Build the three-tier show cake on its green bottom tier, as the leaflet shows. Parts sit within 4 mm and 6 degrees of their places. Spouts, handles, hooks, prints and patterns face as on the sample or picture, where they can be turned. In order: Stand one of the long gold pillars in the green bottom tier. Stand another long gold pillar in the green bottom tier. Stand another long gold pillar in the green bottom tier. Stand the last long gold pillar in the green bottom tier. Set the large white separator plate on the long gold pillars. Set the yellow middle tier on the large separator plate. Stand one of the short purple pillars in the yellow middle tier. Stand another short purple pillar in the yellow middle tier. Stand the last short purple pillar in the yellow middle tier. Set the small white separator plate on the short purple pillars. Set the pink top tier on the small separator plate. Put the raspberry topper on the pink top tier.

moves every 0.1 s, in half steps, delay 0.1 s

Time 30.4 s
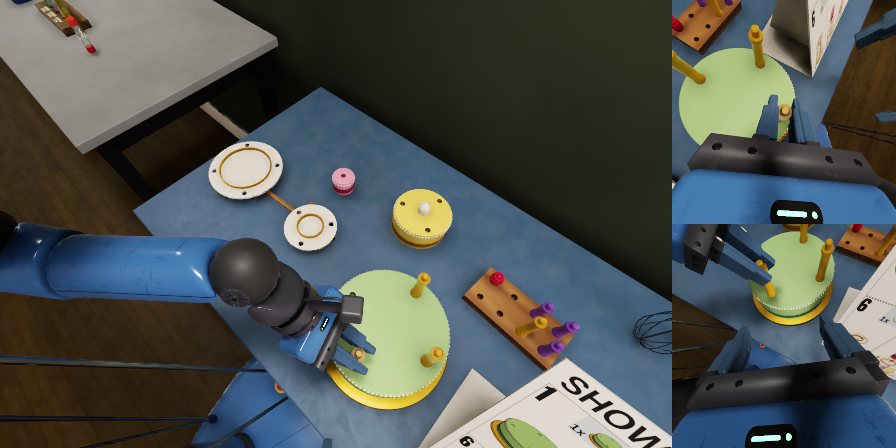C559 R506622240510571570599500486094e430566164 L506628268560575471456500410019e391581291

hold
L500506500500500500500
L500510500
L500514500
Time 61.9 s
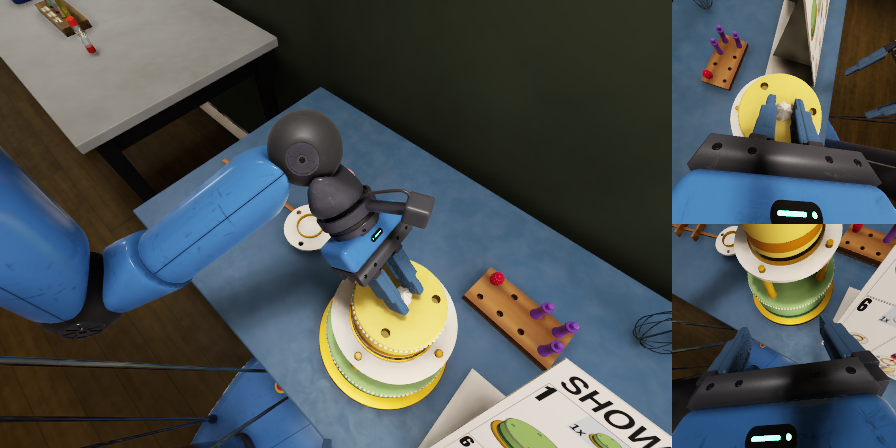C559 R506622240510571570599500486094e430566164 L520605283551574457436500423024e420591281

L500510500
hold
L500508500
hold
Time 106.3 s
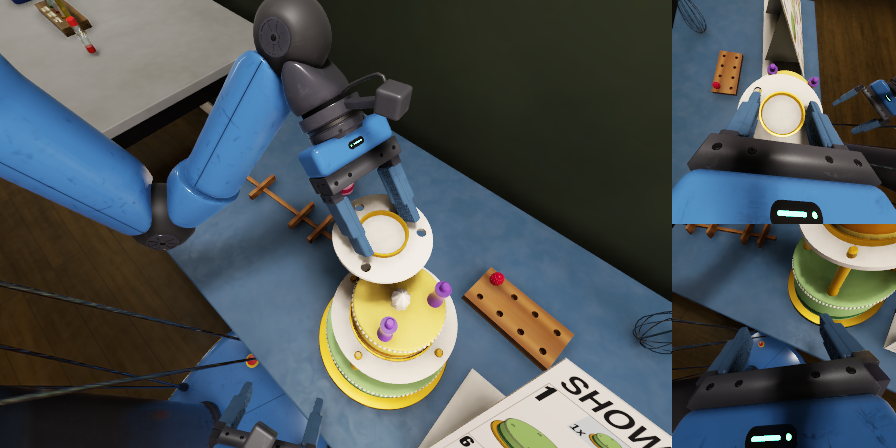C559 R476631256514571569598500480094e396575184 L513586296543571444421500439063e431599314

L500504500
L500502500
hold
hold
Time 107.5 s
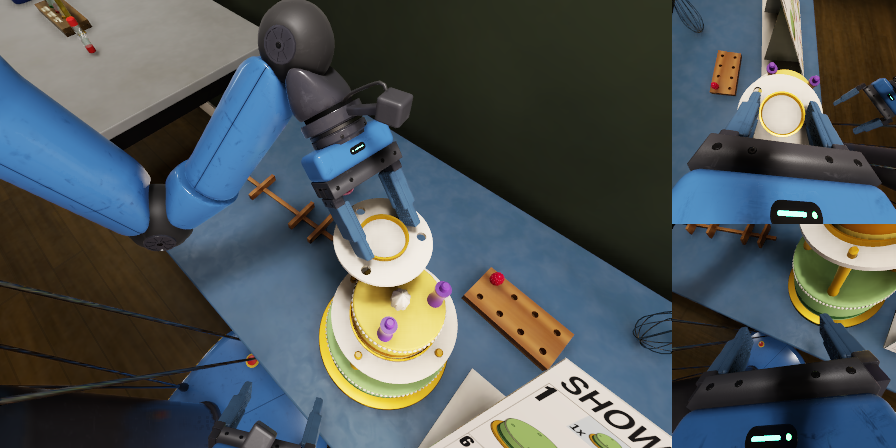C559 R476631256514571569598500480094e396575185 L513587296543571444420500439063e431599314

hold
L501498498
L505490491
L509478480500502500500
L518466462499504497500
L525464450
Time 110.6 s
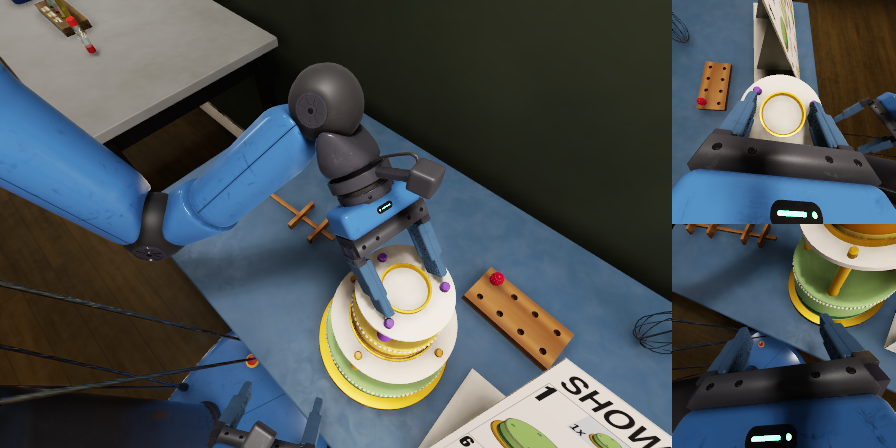C559 R476631256514571569598500480094e396575185 L519594282541570441418500442072e431600310

L499448515500496500500
L495442531500488500505
L490462556500480500500
L487490579500474500500
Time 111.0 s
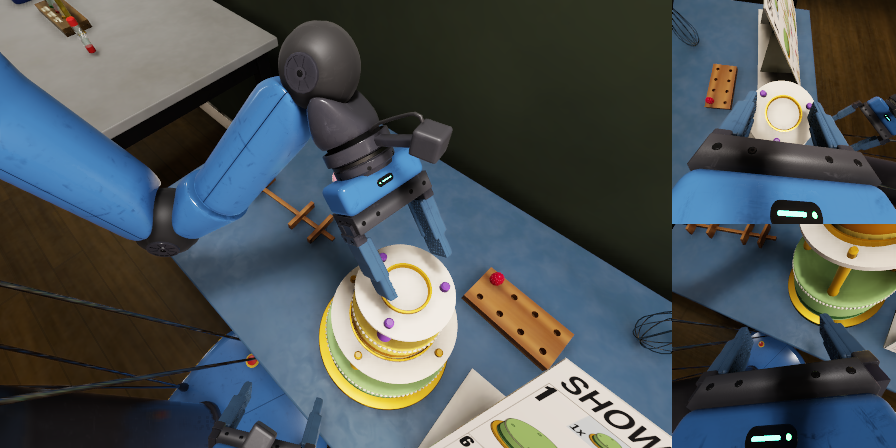C559 R476631256514571569598500480094e396575185 L519583287545569444422500437072e435598312

L484520594502468501500
L483540600502466501500
L482552597500468500500
L484558594500468500500
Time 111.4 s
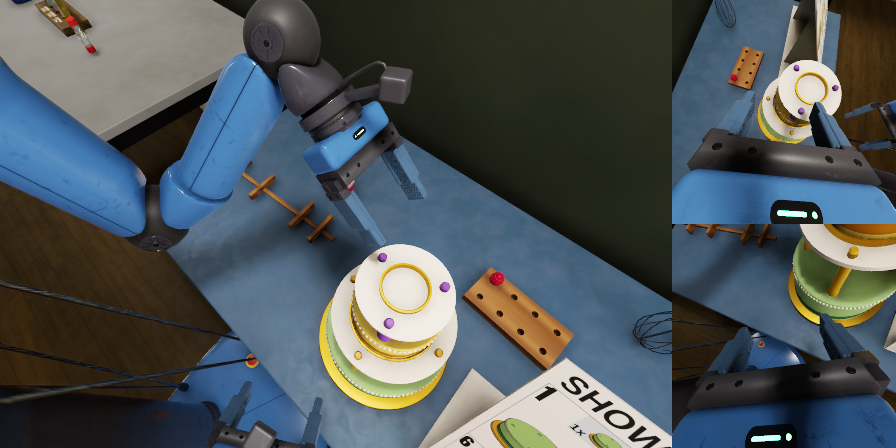C559 R476631256514571569598500480094e396575185 L515588308557570456439500421077e424601313

L485562592502468501500
L484566589502468501500
L484570589502468501500
L482570588500470500500
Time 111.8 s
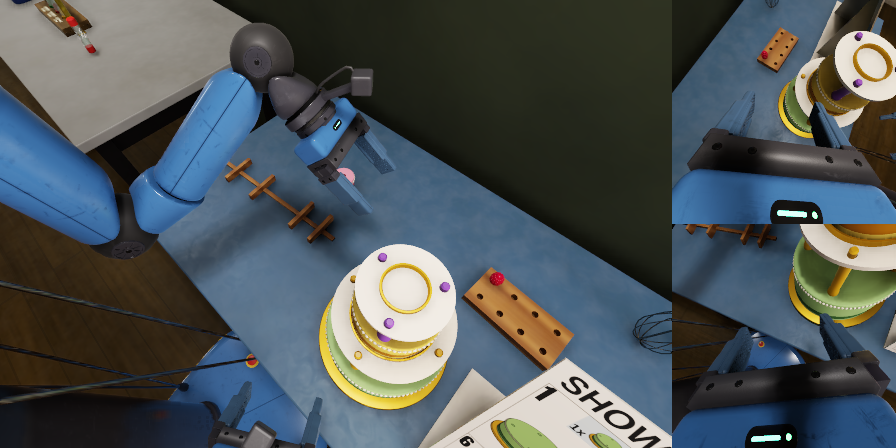C559 R476631256514571569598500480094e396575185 L511602328565570471460500408077e413602310

L483572586500470500500
L483574586502470501500
L484574585502472501500
L484576585502472501500
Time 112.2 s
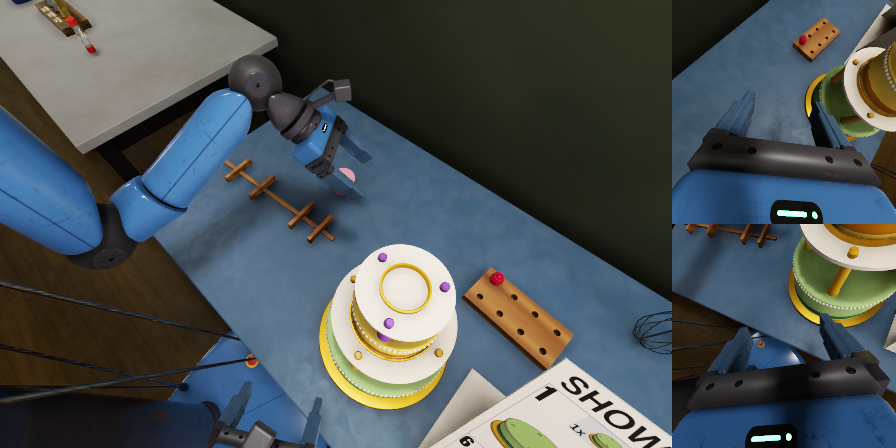C559 R476631256514571569598500480094e396575185 L508618348570570486481500402077e409602306

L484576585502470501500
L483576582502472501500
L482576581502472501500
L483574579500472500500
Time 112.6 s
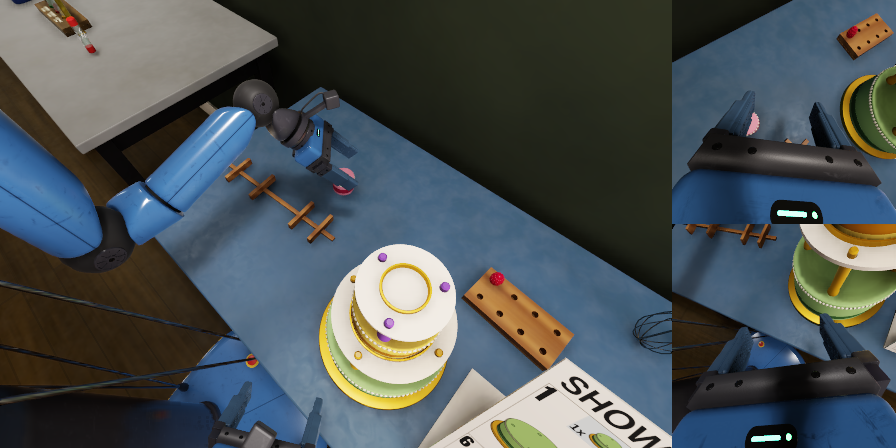C559 R476631256514571569598500480094e396575185 L504634366571570501502500400077e409602306

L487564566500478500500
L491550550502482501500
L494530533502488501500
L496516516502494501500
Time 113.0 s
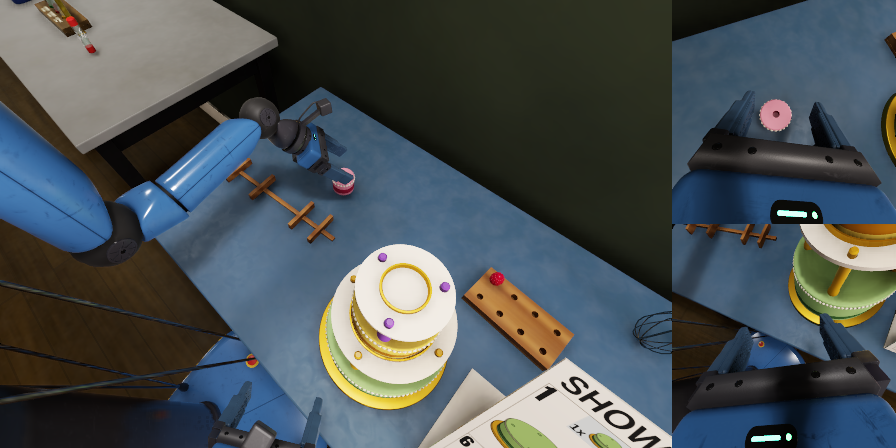C559 R476631256514571569598500480094e396575185 L501647379570570512518500402077e411602309

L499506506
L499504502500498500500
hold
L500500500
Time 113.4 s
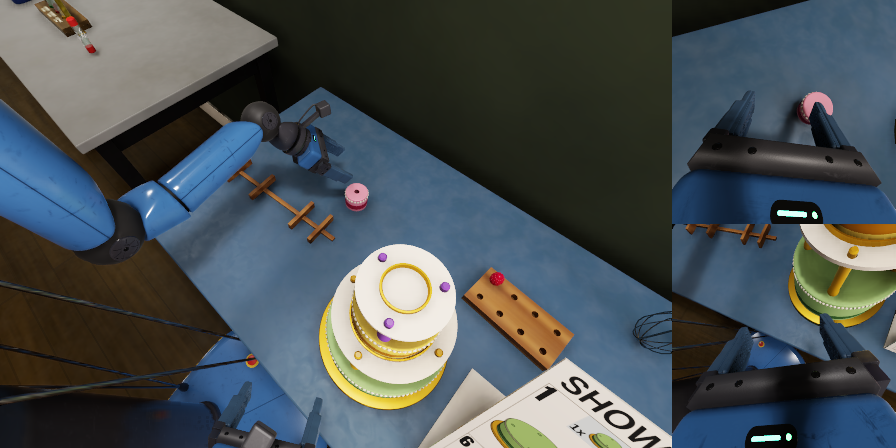C559 R476631256514571569598500480094e396575185 L501649381570570514520500402077e411602309

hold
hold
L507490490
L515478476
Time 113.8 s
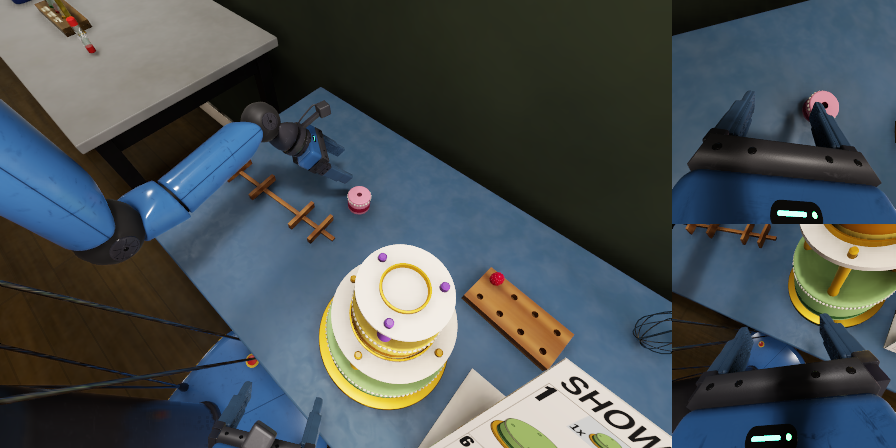C559 R476631256514571569598500480094e396575185 L501648380570570514520500402077e411602309

L527462458
L536448445
L534452450
L525464461
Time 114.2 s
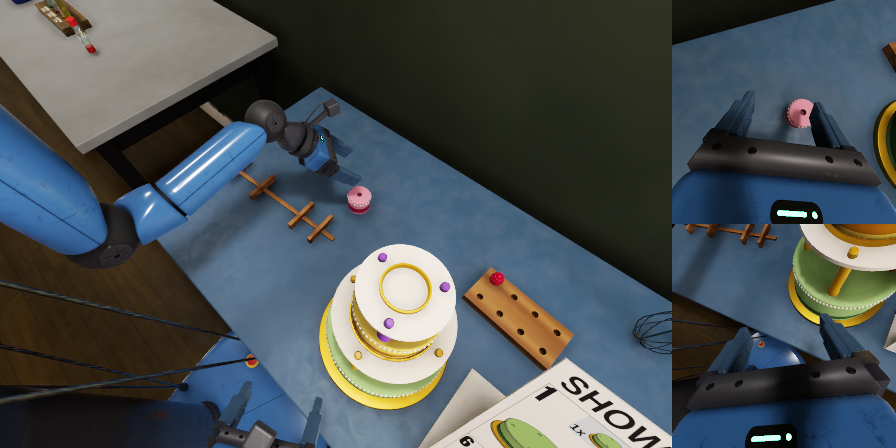C559 R476631256514571569598500480094e396575184 L507639371569570514520500402077e409602307

L517478477
L509488487499502502500
L505494496
L501496498
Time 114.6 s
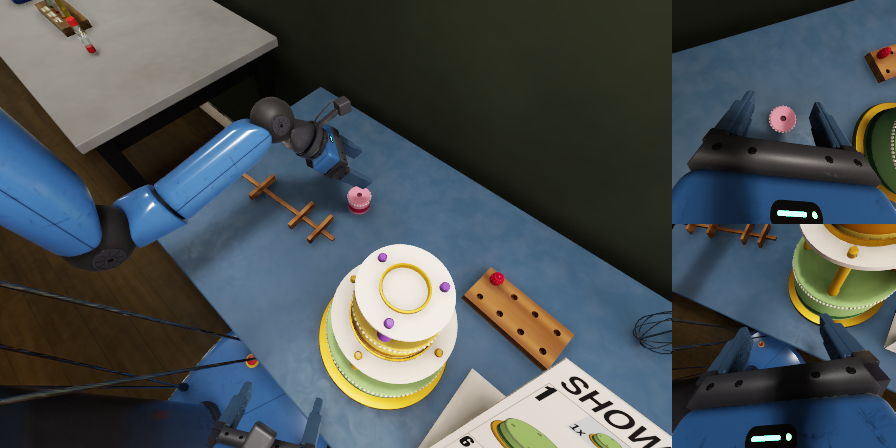C559 R476631256514571569598500480094e396575185 L510635366569571514520500402077e409602307

L501498498
hold
hold
hold
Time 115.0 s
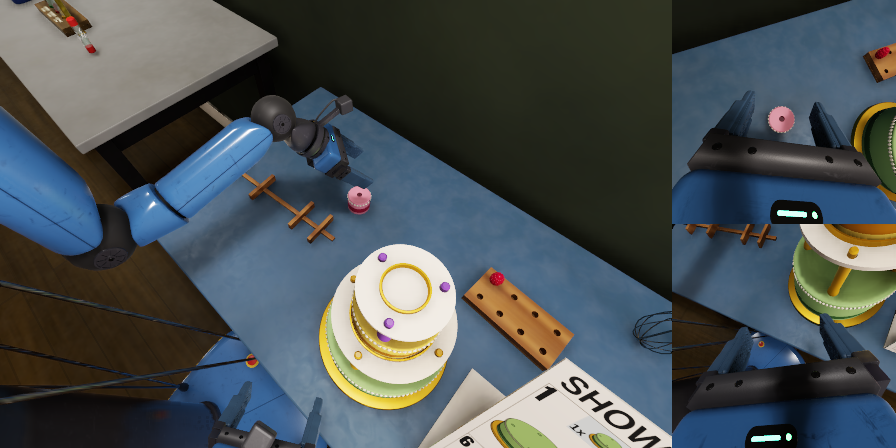C559 R476631256514571569598500480094e396575185 L511635366569571514519500402077e409602307

hold
L501514498
L503530495499500497500
L504554493
L504574493
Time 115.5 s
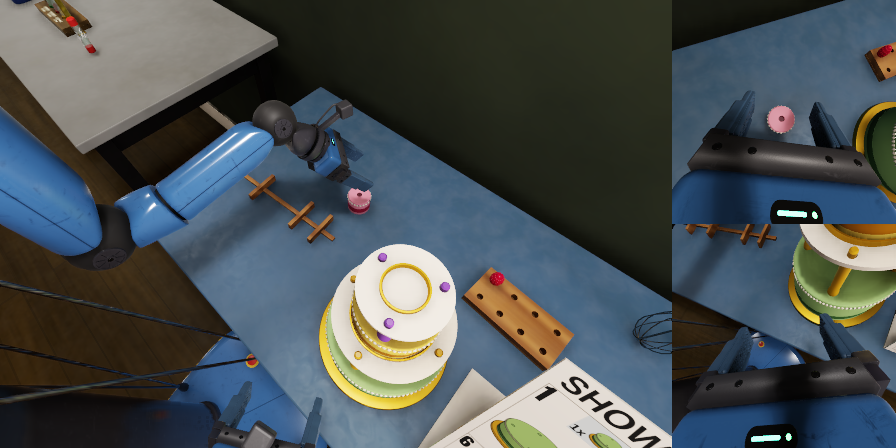C559 R476631256514571569598500480094e396575185 L511639365570570513519500402077e409602306

L504576493
L502566496
L500554500
L500540500
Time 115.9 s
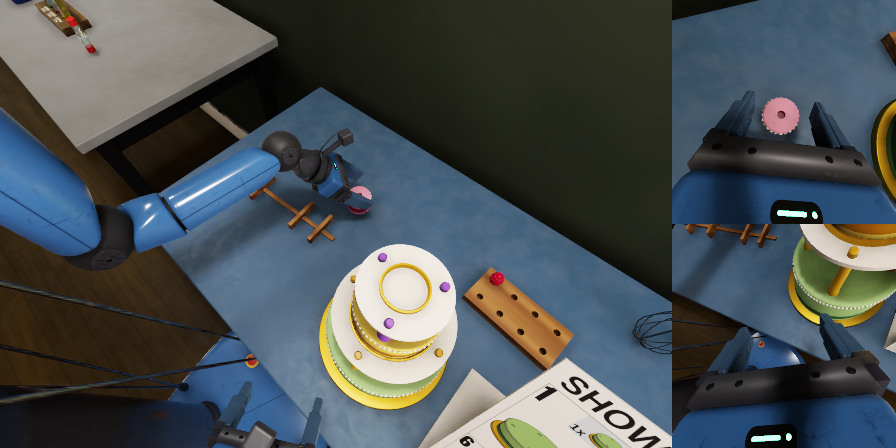C559 R476631256514571569598500480094e396575185 L512655364570570513519499402077e409602307

L500524500
L498512499500500500460
L498506499500500500460
L500504500500500500460
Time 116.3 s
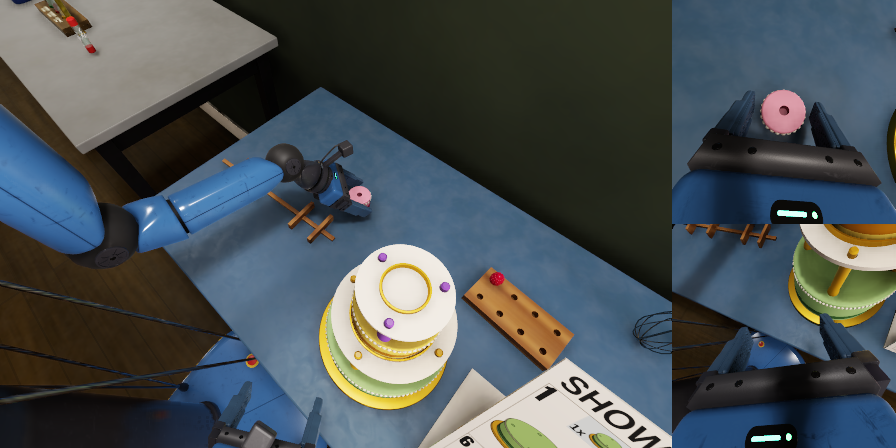C559 R476631256514571569598500480094e396575185 L512660364570570513519500402077e410602307

hold
L500500500500500500460
L500500500500500500490
L500500500500500500490
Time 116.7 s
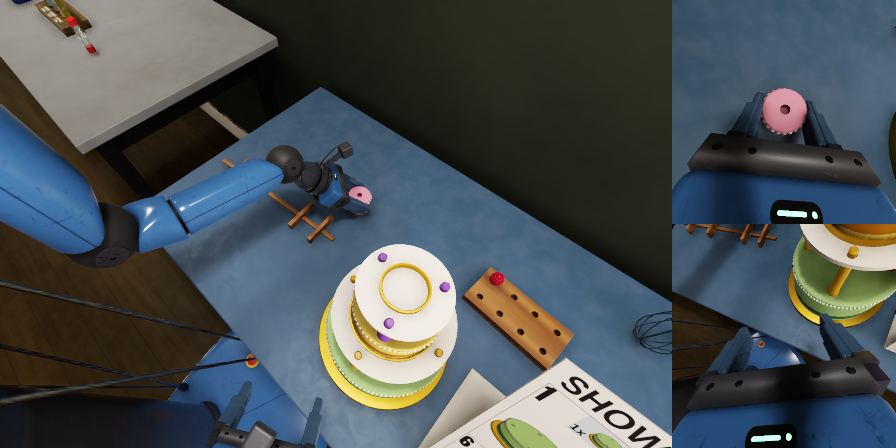C559 R476631256514571569598500480094e396575185 L512661364570570513519500402054e410602307

L500500500500500500490
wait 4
L499482497
L499462493500502500500
L503438477500508500500
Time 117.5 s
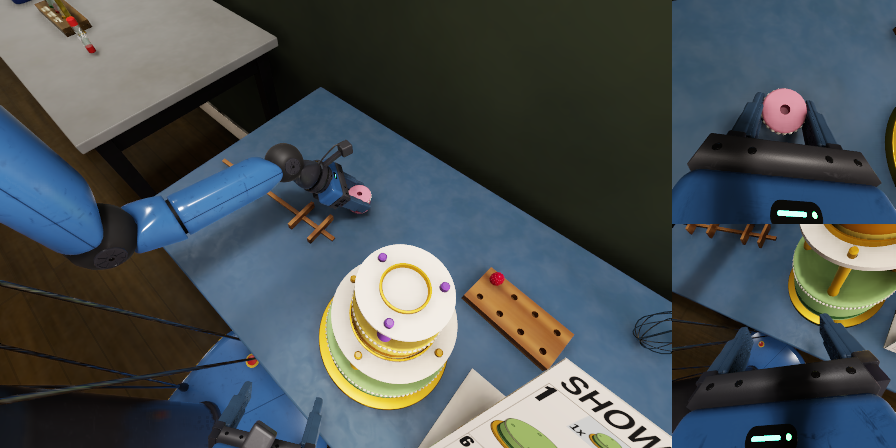C559 R476631256514571569598500480094e396575185 L512657363570570513519500402054e409602307

L507420458500512500500
L507410445500516500500
L508410438500518500500
L508412434500520500500
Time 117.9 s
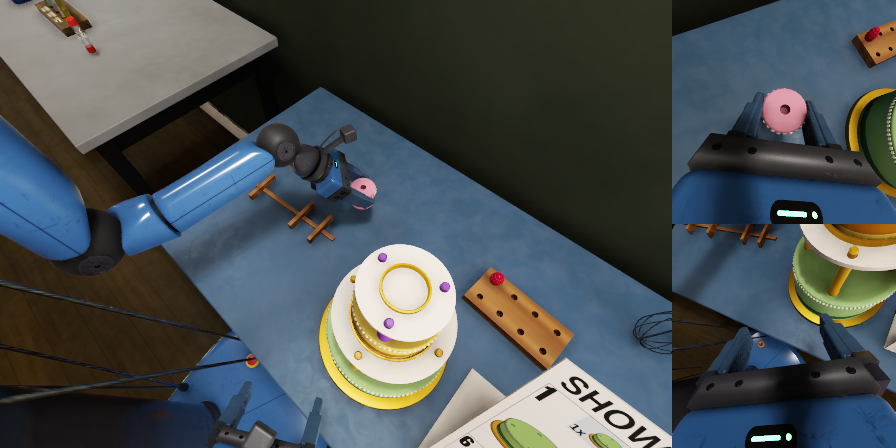C559 R476631256514571569598500480094e396575185 L513638352571570506508500400054e405602304

L509412432498520499500
L509414432498520499500
L510414430500522500500
L511414429500522500500
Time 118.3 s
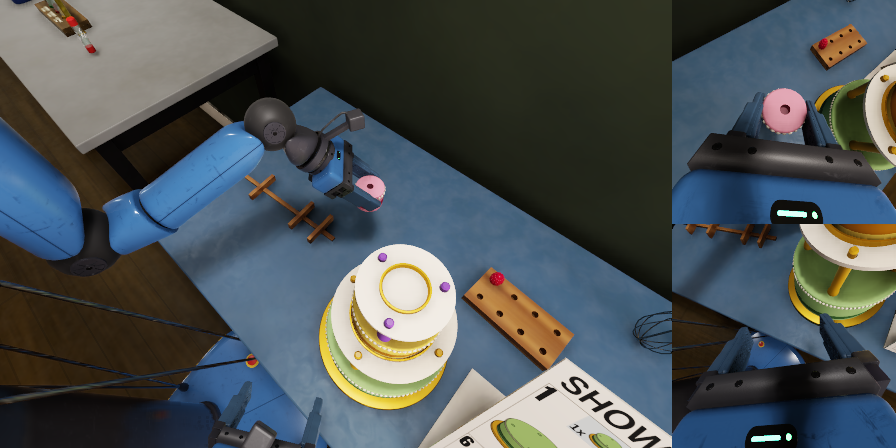C559 R476631256514571569598500480094e396575185 L515619337571570495493500400054e405602305

L510416426498522499500
L510418426498524499500
L511418424498524499500
L510420422500524500500
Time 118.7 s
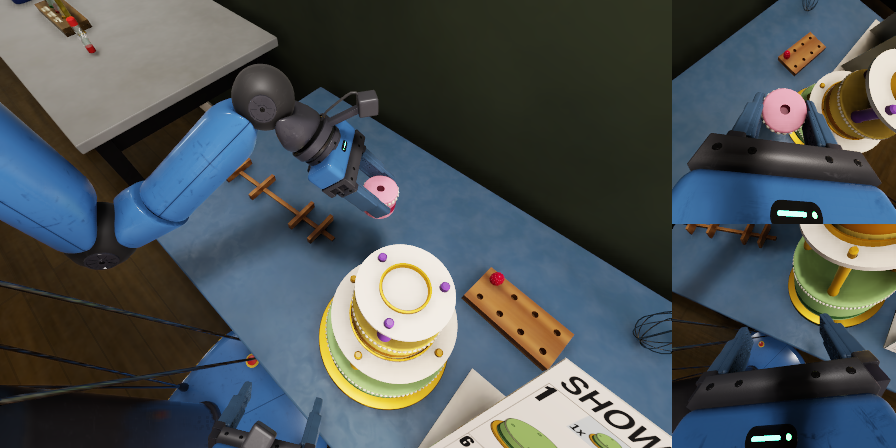C559 R476631256514571569598500480094e396575184 L517601321569570483476500403054e412602308

L508422421500524500500
L510426417498526499500
L511428415498526499500
L510432410499528502500
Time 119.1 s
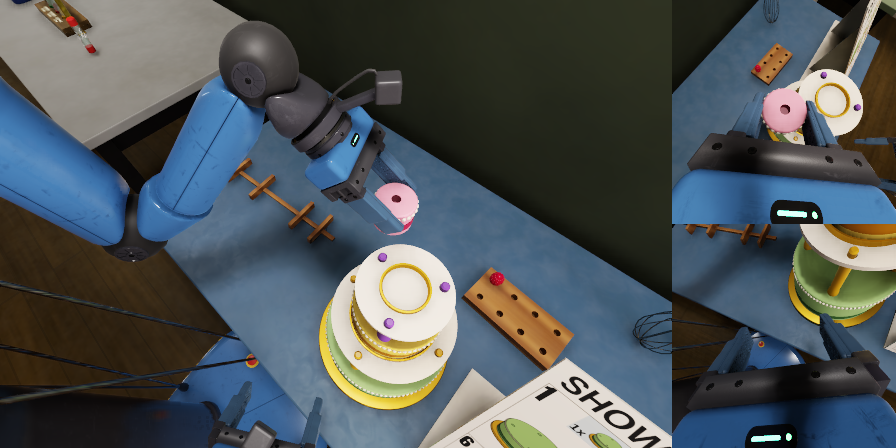C559 R476631256514571569598500480094e396575184 L519584303565570471459500409054e425601311

L509442407500528500500
L509466416498526499500
L508492430498522499500
L505520453500514500500
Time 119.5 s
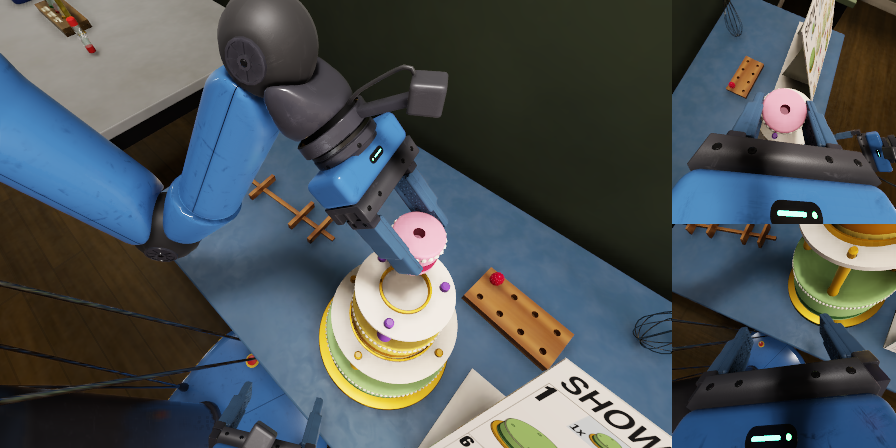C559 R476631256514571569598500480094e396575184 L520576285558570459442500418054e436598308

L501536473500508500500
L499532488
L501520498
L502510501
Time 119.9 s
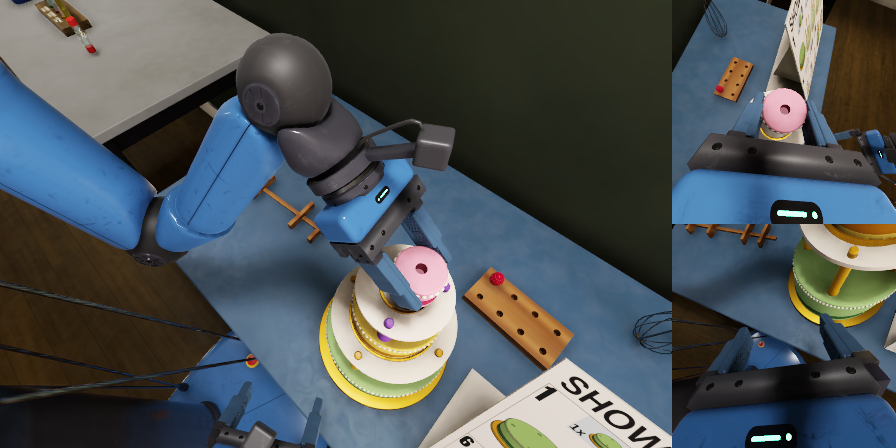C559 R476631256514571569598500480094e396575185 L521583281557570457439500420054e432599307

hold
L500502500
hold
hold
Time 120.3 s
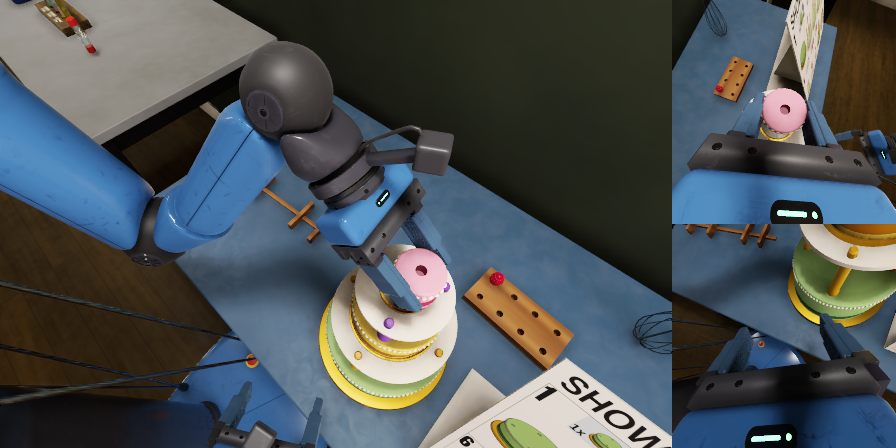C559 R476631256514571569598500480094e396575185 L521584281557570457440500420054e431600308

hold
hold
L495508504
L493518510
L494522506
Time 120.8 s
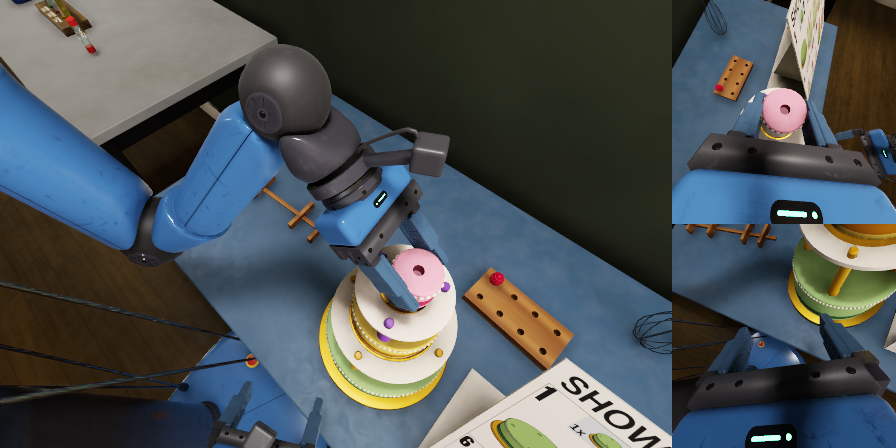C559 R476631256514571569598500480094e396575185 L520586282557570457440500420054e429600308

L496522503
L499522502
L500520500
L501512498
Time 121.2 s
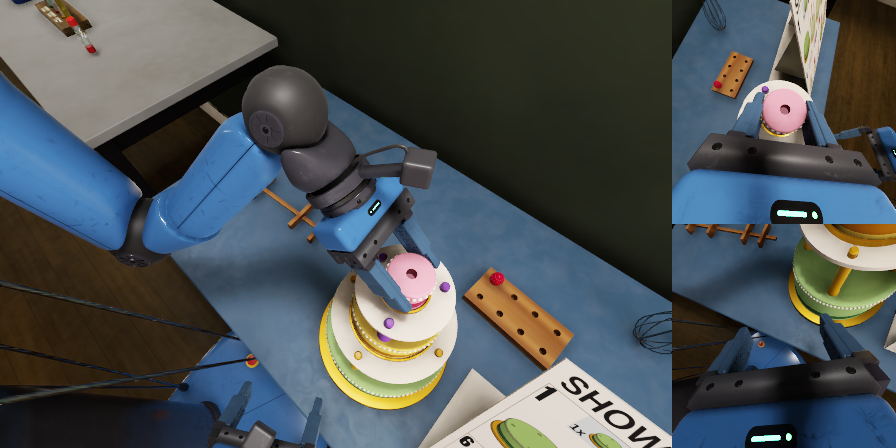C559 R476631256514571569598500480094e396575185 L520590282557570457440500420054e425601308

hold
L500508500499502502500
hold
hold
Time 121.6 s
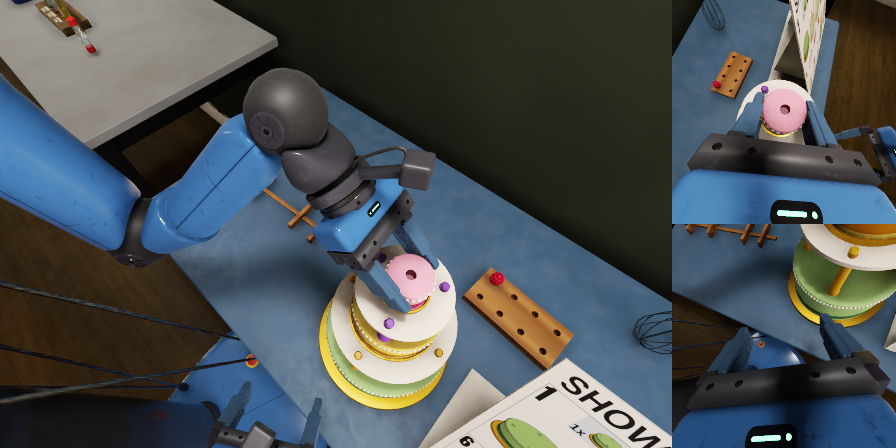C559 R476631256514571569598500480094e396575185 L520590282557570456439500421054e425601308

L500504500
L500500500500500500515
hold
hold
hold
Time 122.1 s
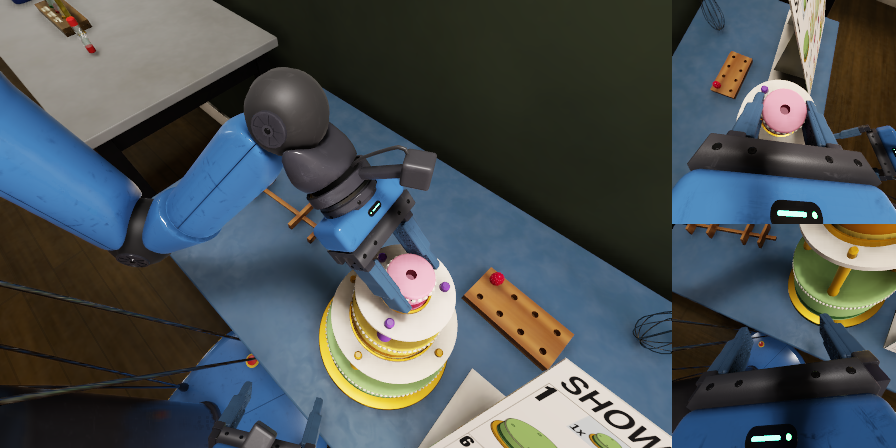C559 R476631256514571569598500480094e396575185 L520590282557570456439500421054e425601308

hold
hold
hold
hold
L500484500
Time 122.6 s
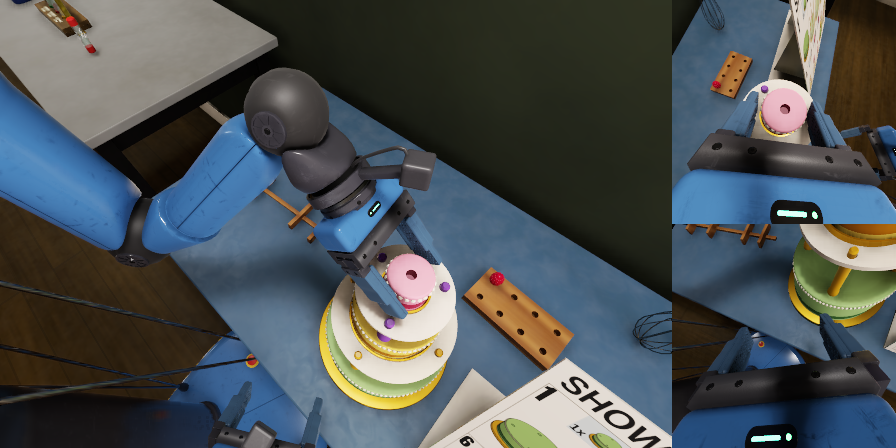C559 R476631256514571569598500480094e396575185 L520590282557570456439500421069e425601308

L500462500
L505434503500498500500
L513416505
L526422511500496500500
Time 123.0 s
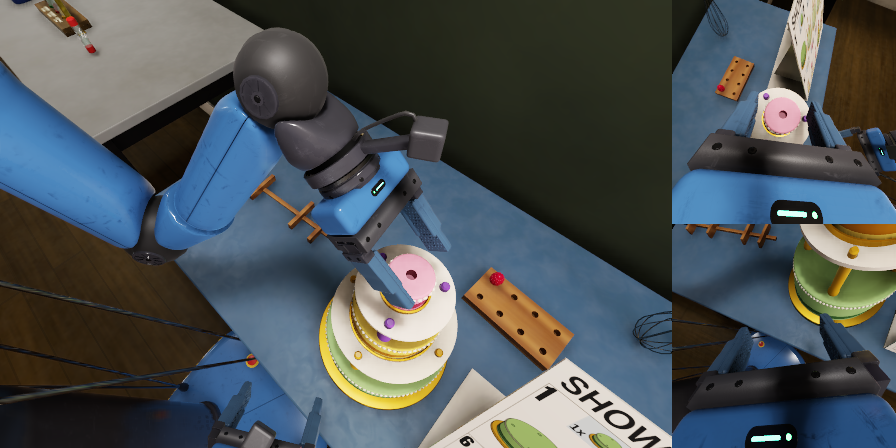C559 R476631256514571569598500480094e396575184 L521577283557570457440500420069e437598308

L541442517500492500475
L557480526500490500500
L567516531498488499500
L571546533498486499500
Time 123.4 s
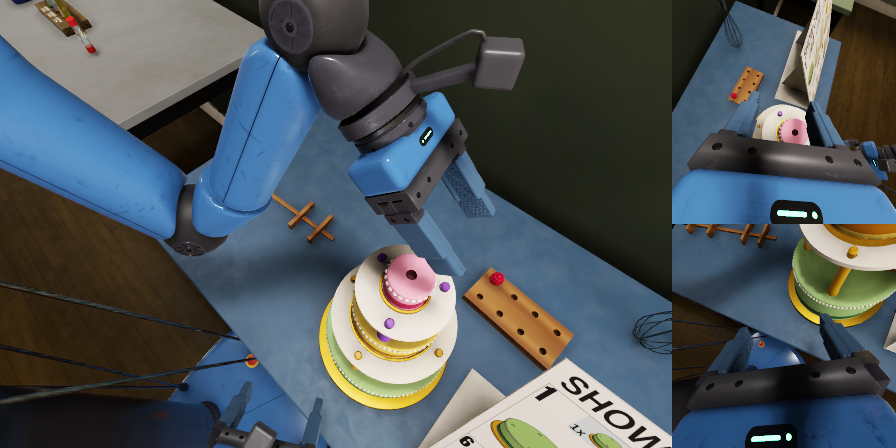C559 R476631256514571569598500480094e396575184 L533572288560570460446499416051e448594309

L573566532499486497500
L570578531499486497500
L564586530501488498500
L560588528501488498500
